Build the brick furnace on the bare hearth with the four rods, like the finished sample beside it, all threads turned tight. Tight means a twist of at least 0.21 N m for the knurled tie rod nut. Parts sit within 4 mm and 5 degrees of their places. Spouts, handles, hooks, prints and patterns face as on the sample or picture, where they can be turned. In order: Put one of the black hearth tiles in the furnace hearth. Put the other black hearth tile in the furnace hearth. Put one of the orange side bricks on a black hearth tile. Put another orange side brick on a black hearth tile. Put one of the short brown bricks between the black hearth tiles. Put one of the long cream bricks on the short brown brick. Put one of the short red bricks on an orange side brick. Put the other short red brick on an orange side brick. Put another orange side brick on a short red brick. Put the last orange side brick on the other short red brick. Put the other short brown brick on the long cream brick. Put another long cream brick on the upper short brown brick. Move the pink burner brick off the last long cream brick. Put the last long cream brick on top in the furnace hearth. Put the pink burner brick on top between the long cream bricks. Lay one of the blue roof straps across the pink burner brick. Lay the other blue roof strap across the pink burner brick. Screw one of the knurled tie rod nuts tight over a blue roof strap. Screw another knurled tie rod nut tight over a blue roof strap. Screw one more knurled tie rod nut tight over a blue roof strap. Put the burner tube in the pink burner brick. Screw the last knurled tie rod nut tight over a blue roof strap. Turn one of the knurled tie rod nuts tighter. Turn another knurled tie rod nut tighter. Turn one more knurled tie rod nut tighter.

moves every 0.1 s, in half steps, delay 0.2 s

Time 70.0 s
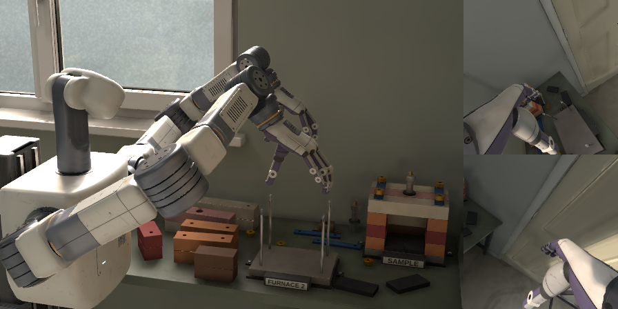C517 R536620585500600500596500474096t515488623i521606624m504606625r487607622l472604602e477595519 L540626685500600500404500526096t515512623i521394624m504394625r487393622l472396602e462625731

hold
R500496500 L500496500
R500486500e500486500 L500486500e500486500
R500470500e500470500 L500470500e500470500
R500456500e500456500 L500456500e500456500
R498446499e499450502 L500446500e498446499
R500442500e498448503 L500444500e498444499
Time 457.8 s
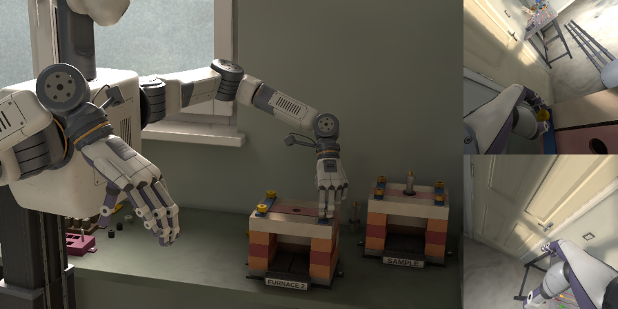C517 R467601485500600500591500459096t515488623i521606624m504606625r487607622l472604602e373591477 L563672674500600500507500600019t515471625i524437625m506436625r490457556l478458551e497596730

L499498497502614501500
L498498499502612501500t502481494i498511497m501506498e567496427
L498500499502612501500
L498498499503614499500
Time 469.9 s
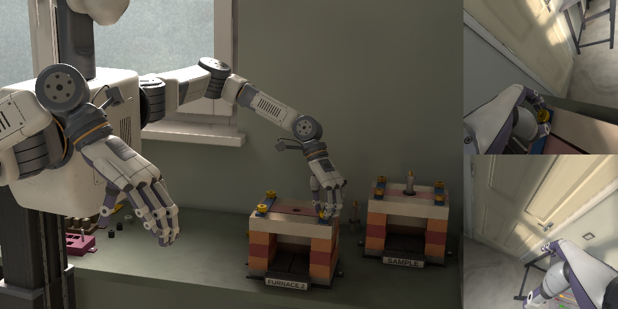C517 R467601485500600500591500459096t515488623i521606624m504606625r487607622l472604602e373591477 L563672674500600500445500584029t515476624i524431626m506431626r490460566l479462558e487596735

L500500500498432499500l500499501
L500500500500432500500
L500500500500430500500
L503498499500420500500
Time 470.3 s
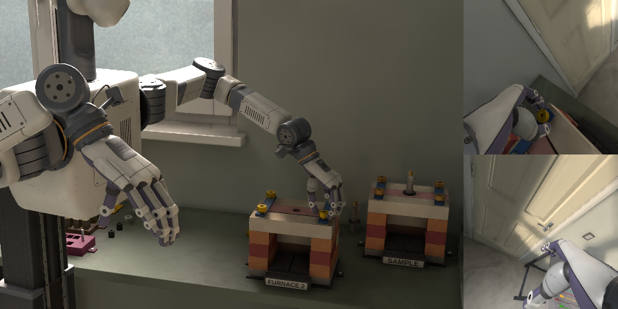C517 R467601485500600500591500459096t515488623i521606624m504606625r487607622l472604602e373591477 L563672674500600500414500551029t515476624i524431626m506431626r490460566l479461559e483596737

L503498499501412498500
L503500499501400498500e564498468
Re496496502 L501500498500390500500e585490451
L503500499500382500500
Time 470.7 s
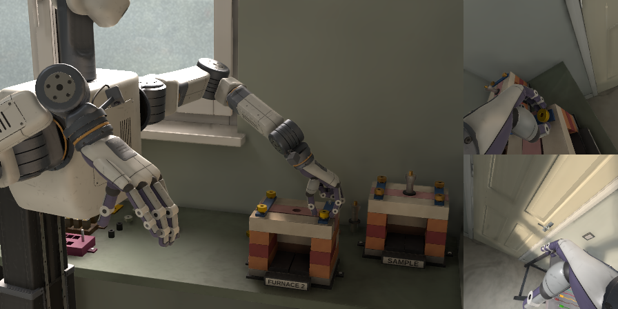C517 R467601485500600500591500459096t515488623i521606624m504606625r487607622l472604602e373591477 L563672674500600500400500500029t515476624i524431626m506431626r490460566l479461559e488596735

L503498502503378499500
Re500502500 L500502500502378501500e590494421
L500502500501378503500
L500500500501378503500
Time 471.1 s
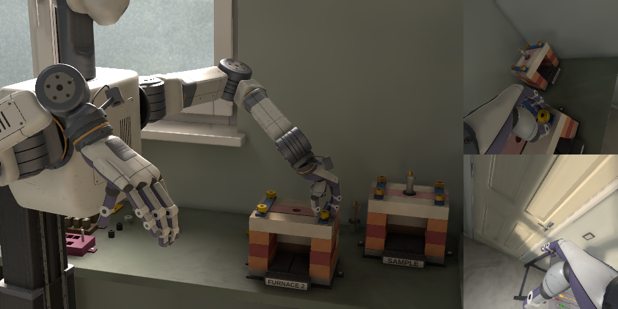C517 R467601485500600500591500459096t515488623i521606624m504606625r487607622l472604602e373591477 L563671674501600499429500430029t515476624i524431626m506431626r490460566l479461559e504595724

L497500501501378503500e552510436
L498502499501398503500
L500502500501426503500
L500502500499460502500
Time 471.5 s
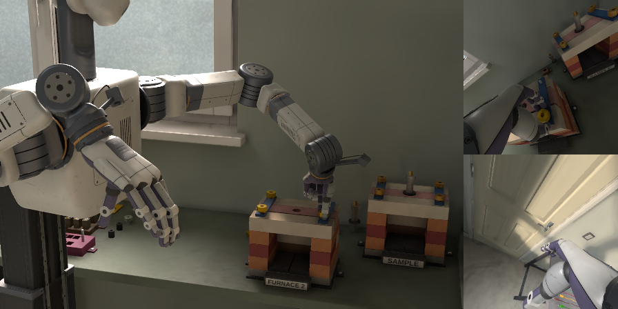C517 R467601485500600500591500459096t515488623i521606624m504606625r487607622l472604602e373591477 L563672674501600500493500400029t515476624i524431626m506431626r490460566l479461559e517596710

L499500502500482500500
hold
L500500500
hold
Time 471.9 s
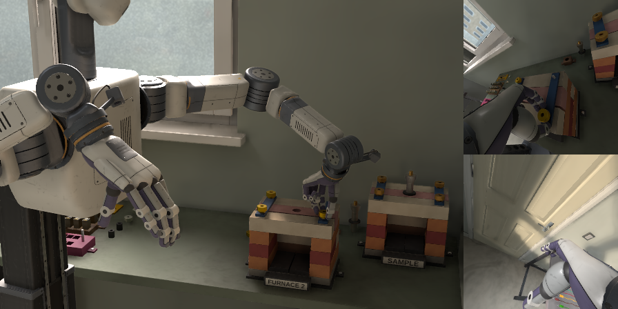C517 R467601485500600500591500459096t515488623i521606624m504606625r487607622l472604602e373591477 L563672674500600500538500408029t515476624i524431626m506431626r490460566l479461559e520597706

hold
hold
L500502500
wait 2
Lt500499500i500502500m500502500
Lt500496500i500506500m500506500
L500500500500502500500t500496500
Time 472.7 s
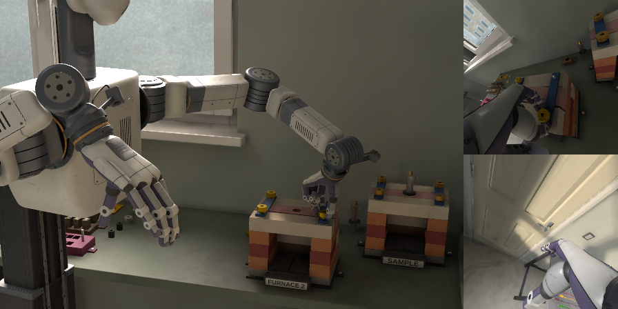C517 R467601485500600500591500459096t515488623i521606624m504606625r487607622l472604602e373591477 L563672674500600500539500408029t515476624i524431626m506431626r490460566l479461559e520597706

L500500500500504500500t500496500i499506500m500506500
L500500500500508500500t500499500i499502499m500501499
L500500500500518500500t500493498i499505498m500504498r500500499l500500499
L501500498500536500500t501486496i499507497m500506497r500500497l501500497
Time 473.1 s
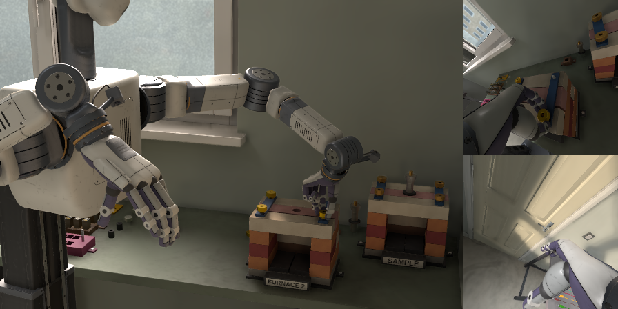C517 R467601485500600500591500459096t515488623i521606624m504606625r487607622l472604602e373591477 L563672674500600500537500407022t515473625i524436626m506436626r490460566l479461559e520597706

L501500498500566500500t501483495i499509497m500508497e484488525
L500500500500592500500r500500497l501499497
L500500500500608500500i498509498r500500497l501500498
L500500500500612500500t501486496l500500498
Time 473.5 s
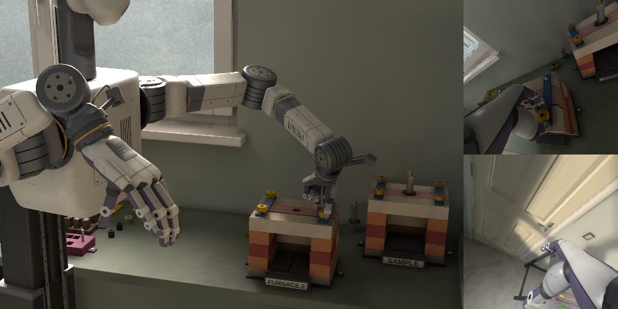C517 R467601485500600500591500459096t515488623i521606624m504606625r487607622l472604602e373591477 L563672674500600500505500400020t516471624i524436625m506436625r490460563l479461557e519596708

L500500500500612500500t500488497i499508498m500506498r500500497l500500498e436494568
L501500498500610500500t500489497i499507498l500500498
L499500497500610500500t500487497r500499497l500499498
L498500499500612500500l500499498
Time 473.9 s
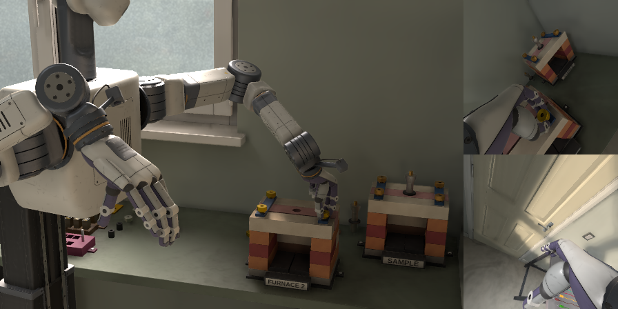C517 R467601485500600500591500459096t515488623i521606624m504606625r487607622l472604602e373591477 L563672674500600500434500425020t516472624i524436626m506437625r490460560l479460554e508595720

L498500499498610499500t501489497
L498500499497606501500t501487496i499508498m499507497r499499499l500499499
L498500499499596502500t501485496i499509498m499508497
L498500499500580500500t501484495i499509497r500499499l500499499e463506516
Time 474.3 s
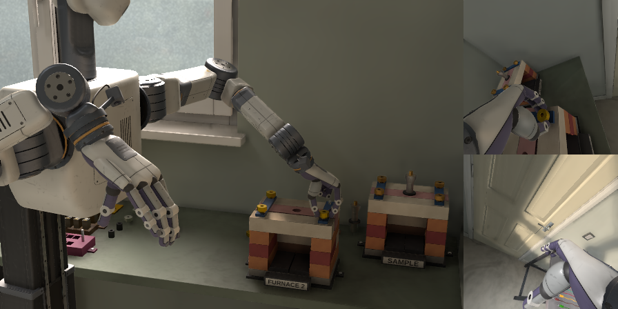C517 R467601485500600500591500459096t515488623i521606624m504606625r487607622l472604602e373591477 L563672674500600501400500491020t515471624i524436626m506436625r490459557l479459552e492595732

L498500499498572499500r500499499
L498500499497570501500i498509497
L498500499499568502500
L500500500500566500500t501486496r500499499
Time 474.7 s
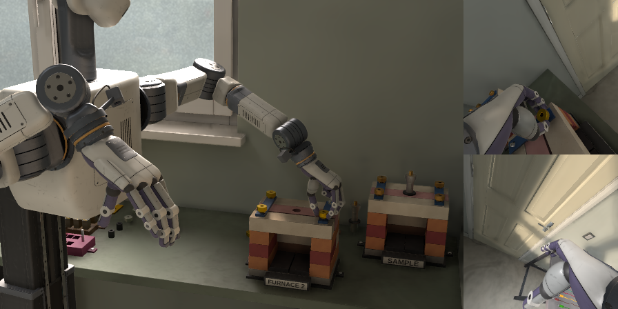C517 R467601485500600500591500459096t515488623i521606624m504606625r487607622l472604602e373591477 L563672674500600500411500545019t515471624i524437625m505436625r490458556l478458551e483596737

L500500500500568500500t501490498i499507499m501506498
L498500499500572500500
L498500499500576500500i499507498
L498500499500584500500t500489497
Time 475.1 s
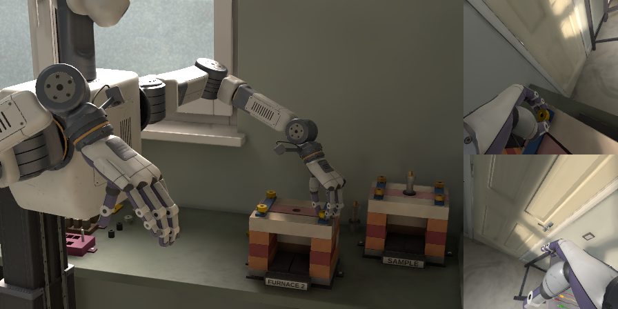C517 R467601485500600500591500459096t515488623i521606624m504606625r487607622l472604602e373591477 L563672674500600500440500580020t515471624i524436626m506436625r490457556l478458551e485596736

Re500498500 L498500499500598500500e570492460
L498500499500608500500
L500498500500614500500t502488496
L500500500499614502500t501489497
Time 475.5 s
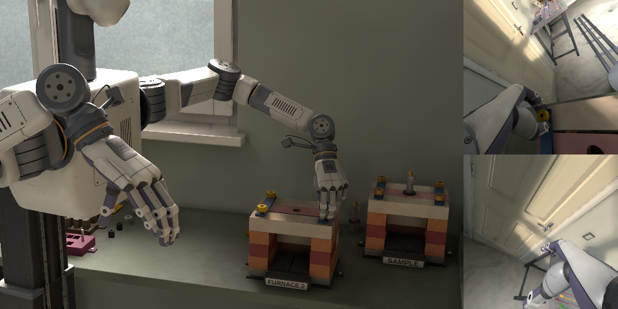C517 R467601485500600500591500459096t515488623i521606624m504606625r487607622l472604602e373591477 L563672674500600500487500599020t514472624i524437625m506436625r490457556l478458551e495596731

L500500500500612500500e580498426
L498498499500612500500t501488497
L498498499502614501500t501486496i499507498m499506497
L498500499502612501500t501484496i499508498m499507497e550494435
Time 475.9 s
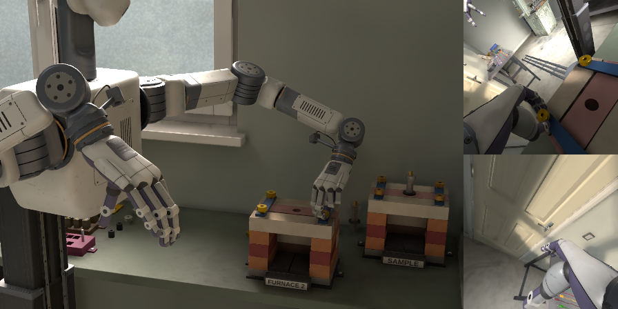C517 R467601485500600500591500459096t515488623i521606624m504606625r487607622l472604602e373591477 L563672674500600499559501581020t515472624i524437625m506437625r490457556l478458551e511595718

L500498500503614499500t501483495
L500498500503602499500t500483495
L500498500502576501500
L499498502500548500500
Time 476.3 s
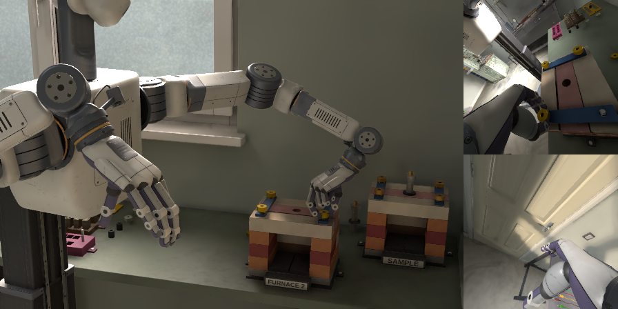C517 R467601485500600500591500459096t515488623i521606624m504606625r487607622l472604602e373591477 L563672674500600499600500506020t516472624i525437626m506437625r490457556l478458551e521594705

hold
L500498500501506498500
hold
hold
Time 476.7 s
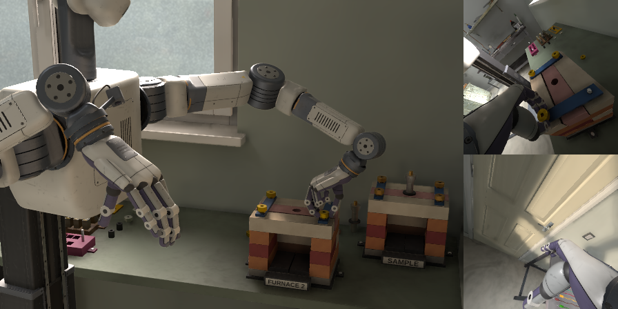C517 R467601485500600500591500459096t515488623i521606624m504606625r487607622l472604602e373591477 L563672674499600499598501478019t516471624i525437626m505437625r490457556l478458551e523594701

hold
hold
L498496499
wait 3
L498496499500498500500t499487497i498507498m500506498
L498496499500492500500t500495499i499503499m500502499
L498496499500474500500t500501500i500499500m500499500e498498506
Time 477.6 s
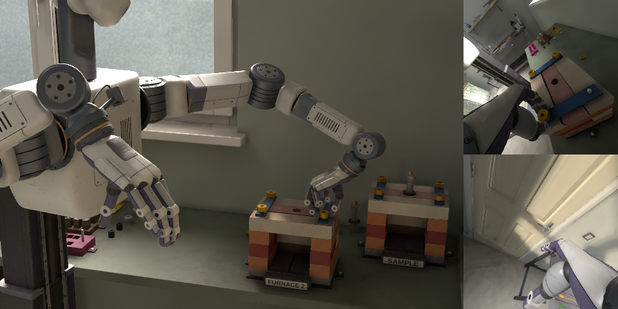C517 R467601485500600500591500459096t515488623i521606624m504606625r487607622l472604602e373591477 L563672674500600500598500478019t516471624i525437626m505437625r490457556l478458551e523594701

L498498499500452500500t500503500i500497500m500497500
L498498499500422500500t500503500i500496500m500496500
L499500502500398500500e473504545
L499500504500384500500t501501500
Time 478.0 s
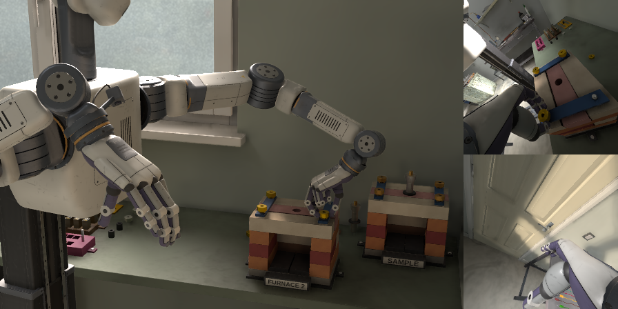C517 R467601485500600500591500459096t515488623i521606624m504606625r487607622l472604602e373591477 L563672674500600500600500495024t515474624i525435626m506435625r490457556l478458551e523594702

L501500503498380499500
L499500502498378499500t500499500i500498500m500499500r500501502l500501501
L499500502498378499500e421498584
L499500502500378500500i499499500r500501505l501502505
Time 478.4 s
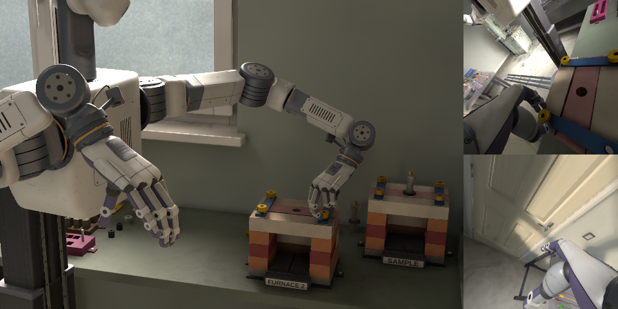C517 R467601485500600500591500459096t515488623i521606624m504606625r487607622l472604602e373591477 L563672673500600500577500563029t516476624i525432626m506432626r490457556l478458551e515595713

L498500499500380500500m501499500r500501504l501501504
L498500499498388499500r500501507l501502504
L500498500499398497500l500501504
L500498500499412497500l500500504
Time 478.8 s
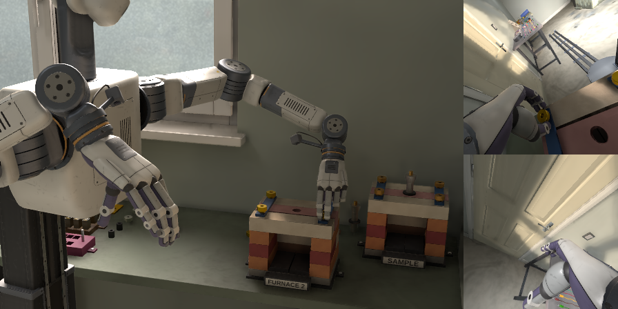C517 R467601485500600500591500459096t515488623i521606624m504606625r487607622l472604602e373591477 L563672674499600501506499600029t516475624i524430626m506431626r490459560l479460555e499595728

L498500499499422497500r500500502
L499500497498430499500
L499500497500432500500
L500500500500434500500
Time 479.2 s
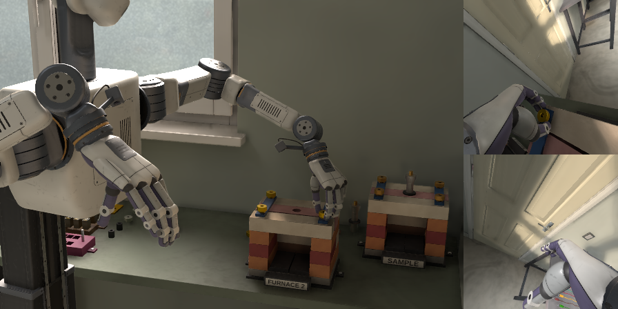C517 R467601485500600500591500459096t515488623i521606624m504606625r487607622l472604602e373591477 L563672674500600500445500583029t516475624i524431626m506431626r490460565l478461559e487596735

L500500500500432500500
L500500500500432500500
L501498498500430500500
L503500499500420500500
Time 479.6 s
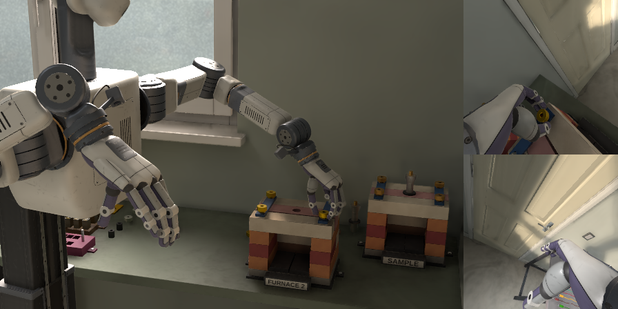C517 R467601485500600500591500459096t515488623i521606624m504606625r487607622l472604602e373591477 L563672674500600500414500551029t516475624i524431626m507431626r490460566l479460559e483596737

L503500499501412498500
L503500499501402498500
Re501500498 L503498499500390500500e582492451
L502500501500382500500
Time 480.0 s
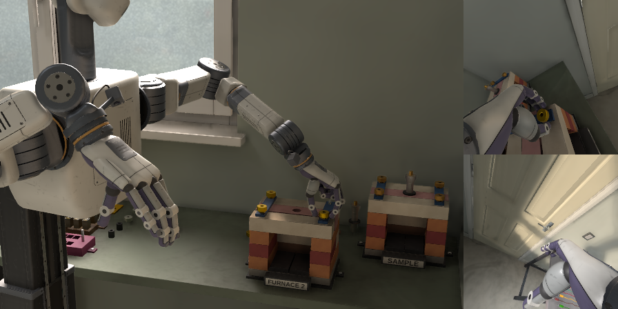C517 R467601485500600500591500459096t515488623i521606624m504606625r487607622l472604602e373591477 L563672674499600500400499500029t516475624i524431626m507431626r490460566l479460559e488596735

L503498502503380499500
L500502500502380501500e590496421
L500500500502378501500
L500500500501378503500
